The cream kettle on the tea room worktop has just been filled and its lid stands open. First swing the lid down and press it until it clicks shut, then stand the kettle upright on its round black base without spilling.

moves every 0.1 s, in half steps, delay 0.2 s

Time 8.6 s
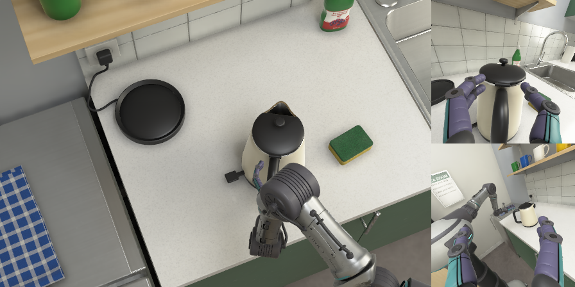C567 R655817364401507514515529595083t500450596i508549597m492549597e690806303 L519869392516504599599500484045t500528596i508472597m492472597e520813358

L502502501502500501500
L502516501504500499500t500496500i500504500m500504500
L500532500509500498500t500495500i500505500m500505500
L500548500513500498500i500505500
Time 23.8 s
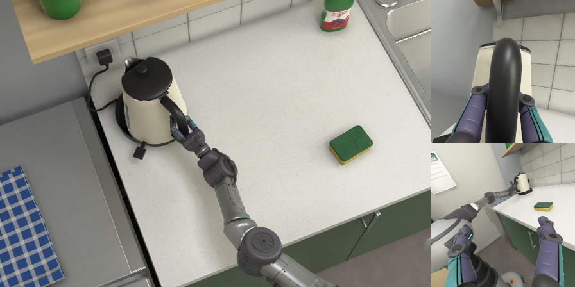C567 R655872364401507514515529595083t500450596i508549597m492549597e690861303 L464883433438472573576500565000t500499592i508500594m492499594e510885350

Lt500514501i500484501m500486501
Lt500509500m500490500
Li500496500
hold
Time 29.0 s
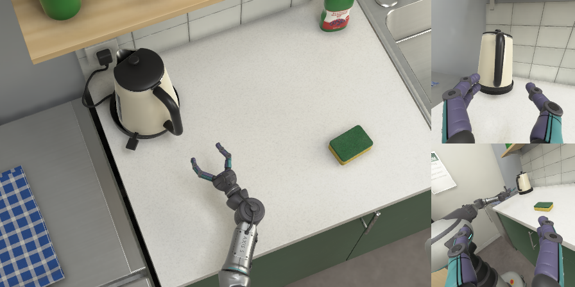C567 R655872364401507514515529595083t500450596i508549597m492549597e690861303 L483891411445491583583500556060t500536596i508465597m492465597e499889320

L498498501t500496500i500501500m500500499
Re500500500 L490492512501496502500t500494500i500505500m500504500e501472519
L482488524503492503500t500495500i500508500m500507500
L482488526503492503500i500505500m500505500e506516527
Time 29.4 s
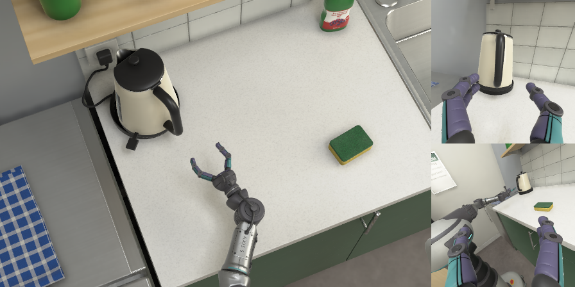C567 R655872364401507514515529595083t500450596i508549597m492549597e690861303 L482890412444490582582500557056t500533596i508466597m492466597e499887322

L483486522501494502500i500505500m500505500e506542521
L485486523501496502500i500504500m500505500e507526525
L487486523501494502500t500498500e507504525
L485488521501494502500t500497500
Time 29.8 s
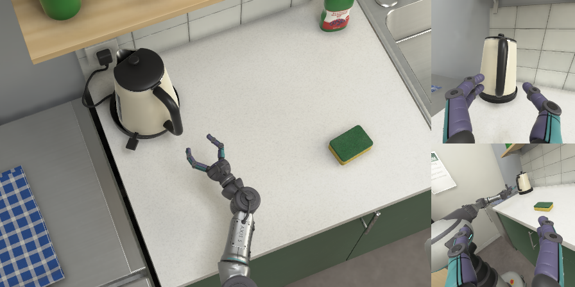C567 R655872364401507514515529595083t500450596i508549597m492549597e690861303 L478888417440488579580501561047t500531596i508473597m492472597e500891328

L480486525501494502500t500497500
L475482534501492502500t500500499i500501500
Re501500498 L474484536501492502500t500491499i500508499m500508499e516496543
L477488529t500498500i500501500m500501500e516502536
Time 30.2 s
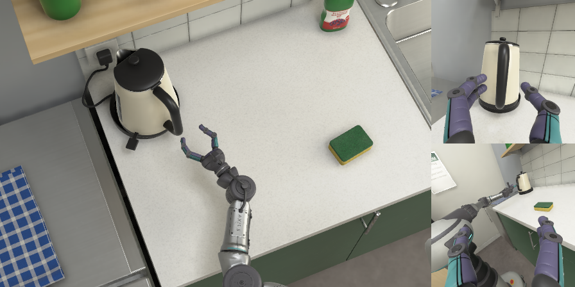C567 R655872364401507514515529595083t500450596i508549597m492549597e690861303 L473885423436486576576502565043t500528596i508474597m492474597e502889335

L478492525500498500500i500499500m500499500e516494530
L479498523
L479500523
L480502525
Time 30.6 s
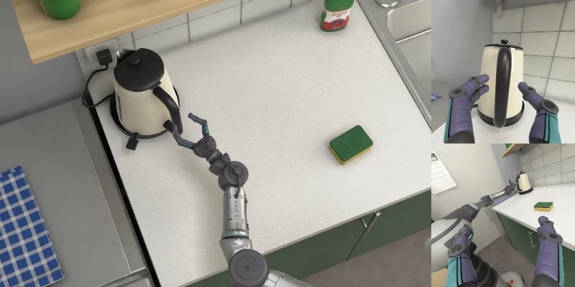C567 R655872364401507514515529595083t500450596i508549597m492549597e690861303 L468883429435486574575502566039t500526596i508476597m492476597e505887342

L480502525
L478502525
L477502522
L481500521
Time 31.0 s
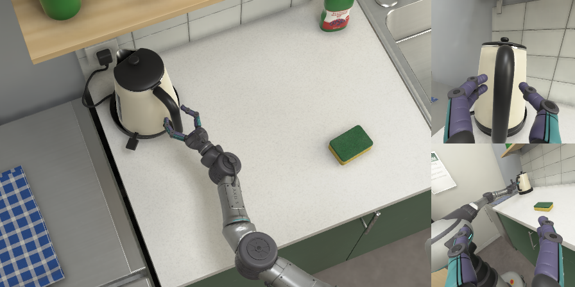C567 R655872364401507514515529595083t500450596i508549597m492549597e690861303 L464884434435486574575502566040t500526596i508475597m492475597e510883350

L490498514
hold
hold
Lt500499500i500501500m500501500
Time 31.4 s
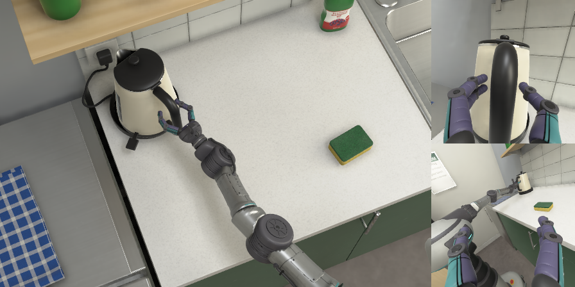C567 R655872364401507514515529595083t500450596i508549597m492549597e690861303 L461884437435486574575502566040t500526596i508475597m492475597e516883357

Lt500496500i500504500m500504500
L500500500t500495500i500505500m500505500
Lt500495500i500505500m500505500
Lt500495500i500505500m500505500
Lt500495500i500505500m500505500
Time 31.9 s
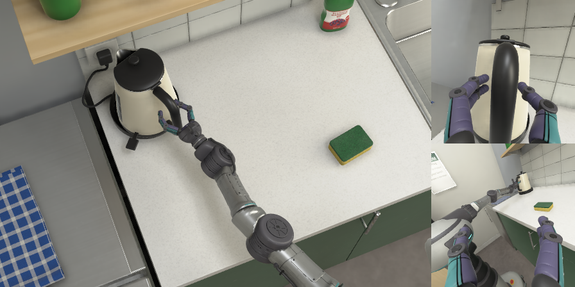C567 R655872364401507514515529595083t500450596i508549597m492549597e690861303 L461884437435486574575502566033t500522596i508479597m492478597e516883357

Lt500495500i500505500m500505500
Lt500494500i500505500m500505500
Lt500494500i500505500m500505500
Lt500494500i500505500m500505500
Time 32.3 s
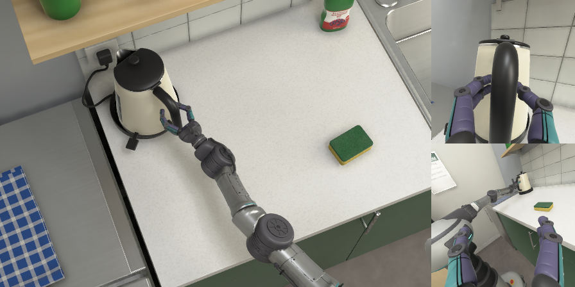C567 R655872364401507514515529595083t500450596i508549597m492549597e690861303 L461884437435486574575502566022t500517596i508484597m492484597e516883357

Lt500494500i500505500m500505500
Lt500494500i500505500m500505500
Lt500494500i500505500m500506500
Lt500494500i500505500m500506500
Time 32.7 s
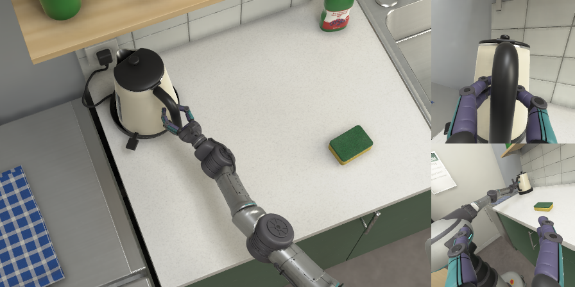C567 R655872364401507514515529595083t500450596i508549597m492549597e690861303 L461884437435486574575502566009t500510596i508489597m492489597e516883357

Lt500495500i500505500m500506500
Li500506500m500505500
Lt500494497i500504498m500505498
Lt500484489i500512493m500512493
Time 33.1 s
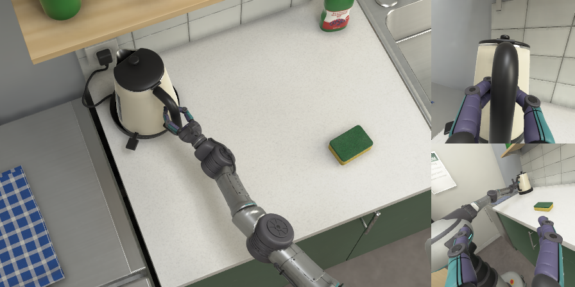C567 R655872364401507514515529595083t500450596i508549597m492549597e690861303 L461884437435486574575502566000t500504597i508495597m492496597e516883357

Lt500477480i500518487m500518487
Lt500481485i500514491m500514490
L502498494t500478478i500519485m500518486
L505498491t500481482i500517488m500513491
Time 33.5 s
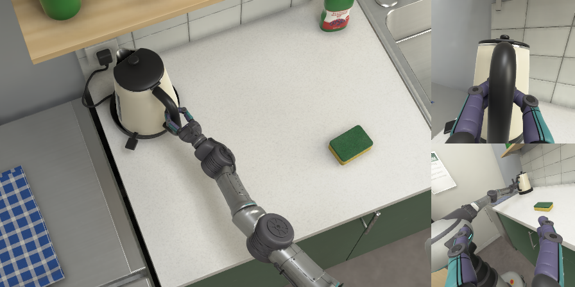C567 R655872364401507514515529595083t500450596i508549597m492549597e690861303 L461884437435486574575502566000t500496592i508501594m492503593e517883358

L508498486t500483485i500516490m500511493
L514498481t500489492m500511493
L517498480t500491496i500514491m500513491
L517498480i500516489m500514489
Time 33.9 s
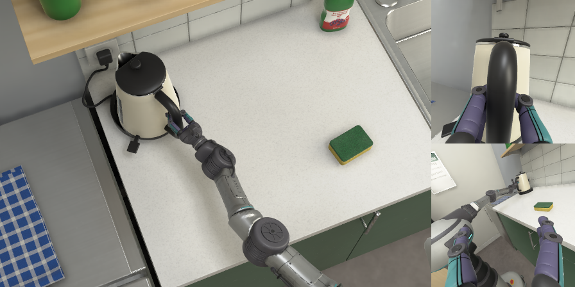C567 R655872364401507514515529595083t500450596i508549597m492549597e690861303 L462884436435486574575502566000t500488586i508507590m492509589e512882352

L517498480t500489493i500516488m500514489
L517496480t500487490i500516487m500513490
L517496480t500486489m500512491
L518496480i500515487
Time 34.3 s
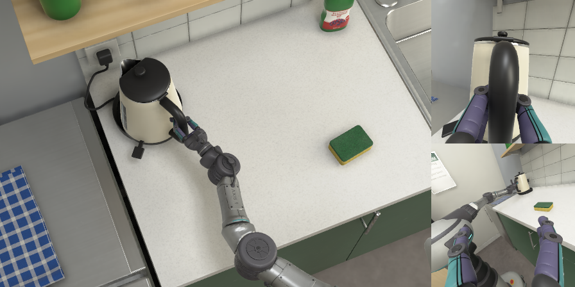C567 R655872364401507514515529595083t500450596i508549597m492549597e690861303 L465884432435486574575502566000t500490590i508509590m492512589e507885345

L516496482m500513489
L513496483t500488491i500516486m500513488
L510496488
hold
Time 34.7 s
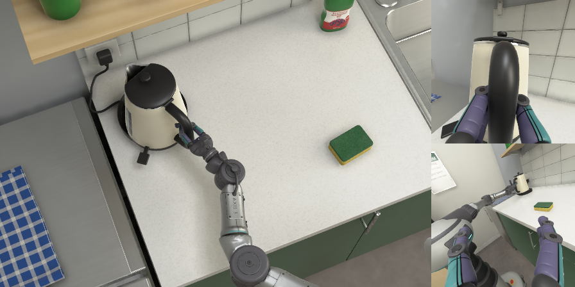C567 R655872364401507514515529595083t500450596i508549597m492549597e690861303 L468884428435486574575502566000t500489590i508509590m492512590e504889341

hold
L499496498505500504500t500488491i500516485
L497496497511500505500
L495496496514500508500i500516484
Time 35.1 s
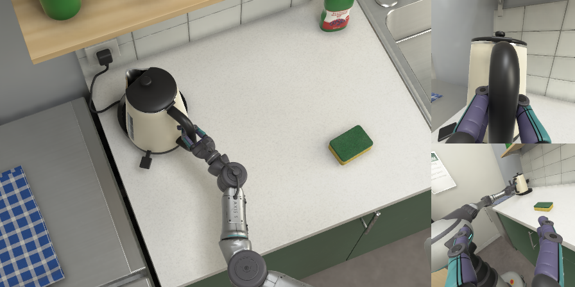C567 R655872364401507514515529595083t500450596i508549597m492549597e690861303 L469884427435485574575502566000t500489590i508510590m492512589e504889340

L495496496517500512500i500515485m500511490
L496492499522500517500m500510491
L498490501523500520500
L498490501523500521500t500489492
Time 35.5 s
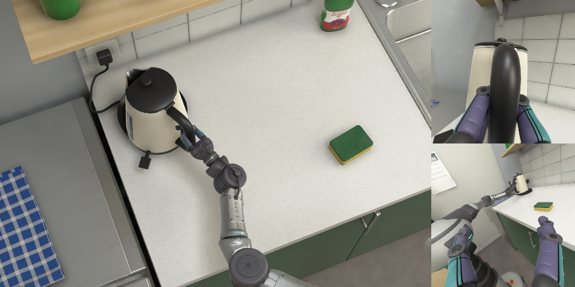C567 R655872364401507514515529595083t500450596i508549597m492549597e690861303 L468883427436472572575500567000t500489590i508512588m492514587e505888342

L498488499523500521500m500510491
L500486500521502519500i500515485
L502482499517502513500
L503476497512500510500t500489491
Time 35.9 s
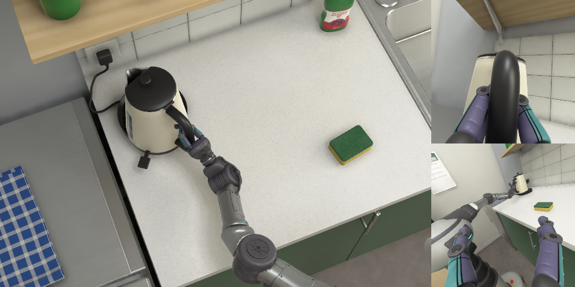C567 R655872364401507514515529595083t500450596i508549597m492549597e690861303 L467881427442450565575500567000t500489591i508512588m492514587e510885350

L501470496508500507500i500515484
L499470502507506504500
L498472506507510504500i500517482
L498478508505512506500t500490492m500509492
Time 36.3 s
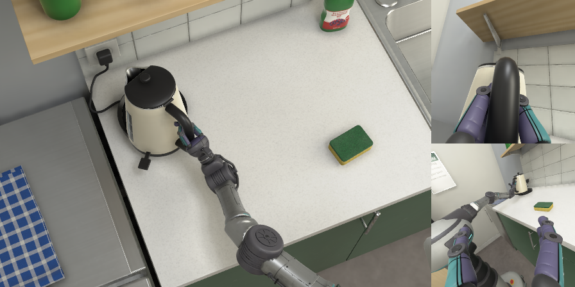C567 R655872364401507514515529595083t500450596i508549597m492549597e690861303 L467877427446443562576500565000t500489590i508511588m492515587e511884352

L498478508505510506500i500517481
hold
L503486497505502504500
hold
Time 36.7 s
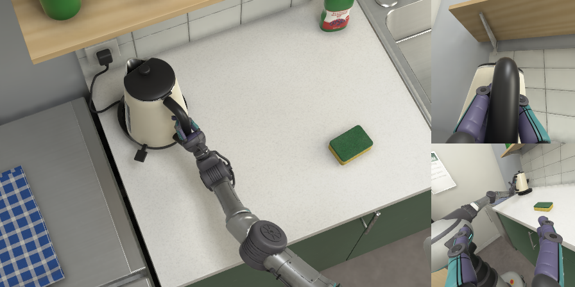C567 R655872364401507514515529595083t500450596i508549597m492549597e690861303 L466875430451443566581500559000t500488590i508511588m492515587e514884355

hold
Li500517480m500510491
hold
L504490495505500504500
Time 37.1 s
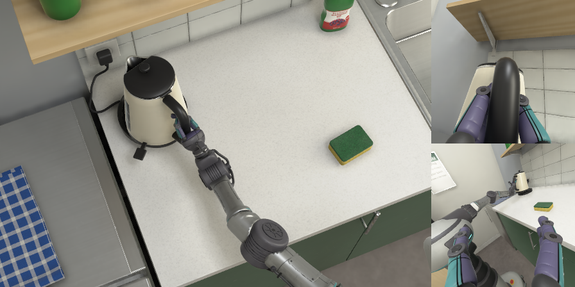C567 R655872364401507514515529595083t500450596i508549597m492549597e690861303 L466874430451443566581499559000t500489590i508511588m492515587e514884355

L502492499506502500500
L500494500507504496500
L500498500506504495500
L503500497
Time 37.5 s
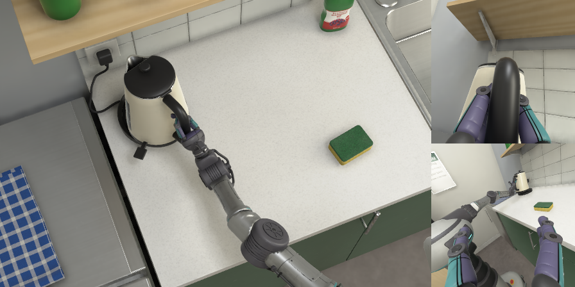C567 R655872364401507514515529595083t500450596i508549597m492549597e690861303 L466875431451444567582497558000t500489590i508512587m492515587e515885356

L504502495
L504500495507500506500
hold
L504490493509500505500
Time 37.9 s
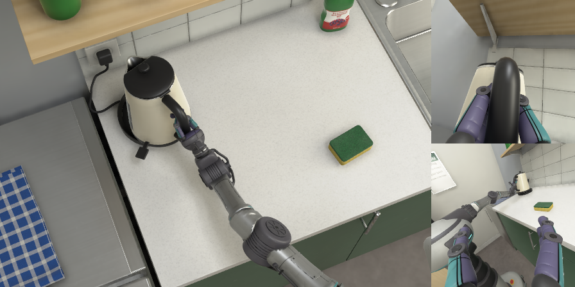C567 R655872364401507514515529595083t500450596i508549597m492549597e690861303 L465877431450445567582495557000t500489590i508511587m492515587e516887357

L504490493507500504500
hold
hold
L504488493507500506500
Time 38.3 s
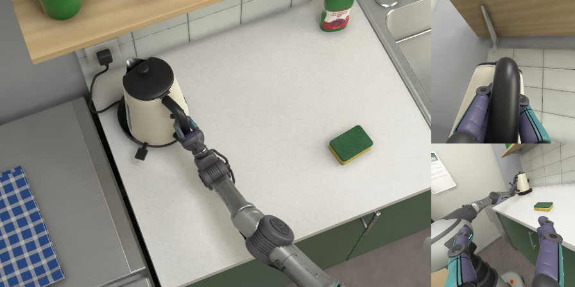C567 R655872364401507514515529595083t500450596i508549597m492549597e690861303 L465878432450444567582494556000t500489591i508512587m492515587e517888358

hold
L503490497501498504500
L501494498494496505500m500510490
L498494499493494504500
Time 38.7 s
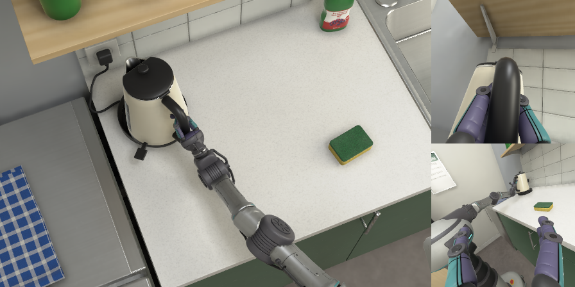C567 R655872364401507514515529595083t500450596i508549597m492549597e690861303 L465878432451444567582495557000t500489590i508512587m492515587e517888358

L497496503491494502500
L496498505492496500500i500516482
L496498505490498497500
L496498507489500495500t500490492m500510490
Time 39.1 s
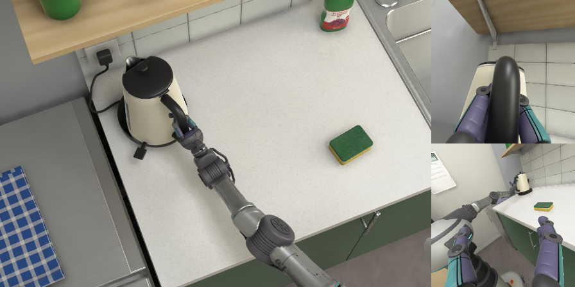C567 R655872364401507514515529595083t500450596i508549597m492549597e690861303 L464878433448450569580499560000t500488590i508512586m492516587e518888358

L493498508489500495500i500515484
L493498508488500492500i500514485m500510489
L493500508486500490500m500509490
L494502507485502489500
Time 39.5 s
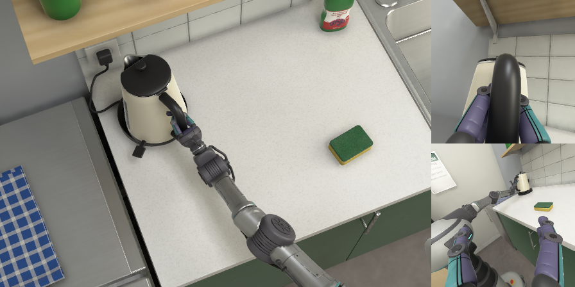C567 R655872364401507514515529595083t500450596i508549597m492549597e690861303 L463878434445458572580500560000t500488590i508514585m492516586e517886358

L495502509485502489500t500491493i500512487m500508492
L493500508483500488500i500511488
L496500507483500488500i500510490
L496500505485500489500
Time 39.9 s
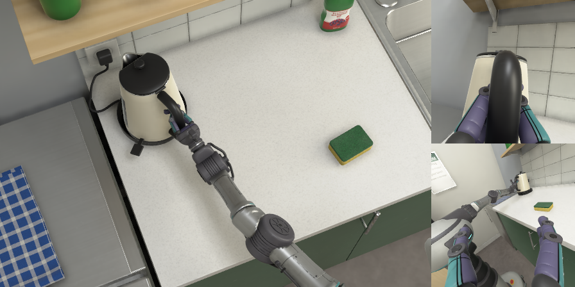C567 R655872364401507514515529595083t500450596i508549597m492549597e690861303 L461879436443470576580500560000t500487589i508517583m492518585e517884358

L497498503486500490500
L499496502492500493500i500509491
Lt500492494m500508492
hold
